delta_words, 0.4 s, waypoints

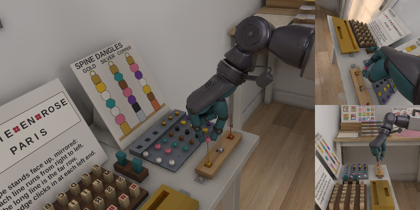R 70 400 516, 5 100 -6, -100 5 -6, 0, tips 15 38 122, 16 63 122, 7 32 72, -8 29 65, -17 31 58. Base. Camera 1300, -5 51 86, 99 11 0

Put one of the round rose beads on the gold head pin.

R right 1 down 33 near 1 tipaway 0t502507498i501492498m500500500r500500498l501500501 B500500500
